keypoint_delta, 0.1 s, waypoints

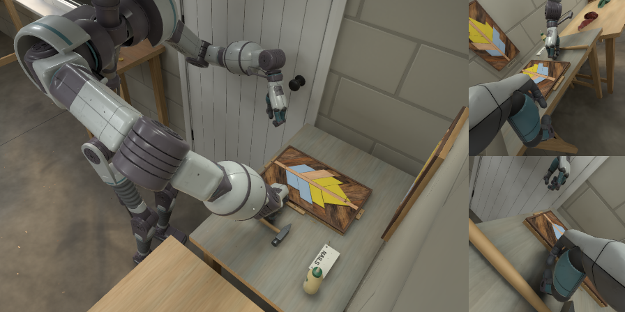R 185 1034 712, 20 98 1, 45 -10 89, 2, tips 24 42 134, 27 74 135, 9 54 93. L 190 949 1104, 0 100 0, -35 0 94, 8, tips 24 -38 133, 26 -78 135, 9 -55 93. Base. Camera 1897, 2 73 69, 100 -3 0

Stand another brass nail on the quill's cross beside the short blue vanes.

R501501498503500503499500495t500500499m500500499 L500500499502500498499501506t500500500i500501501m500500500 B500500499
